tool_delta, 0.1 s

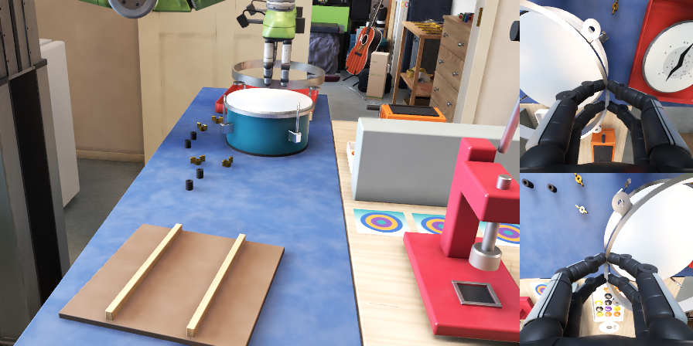R 48 274 1145, 0 100 1, 7 -1 100, 0, tips 18 -6 145, 18 7 146, -18 7 146, -18 -6 146. L 63 273 1358, 0 100 0, 7 0 100, 0, tips 18 6 145, 18 -7 146, -18 -7 146, -18 7 146. Base. Camera 459, 2 40 92, 100 -4 0

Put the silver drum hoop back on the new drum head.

R503502500500500502500t500529479i500456464m500456464r500543465 L500502501500500501500t500470479i500544464m500545463r500457465 B500500500
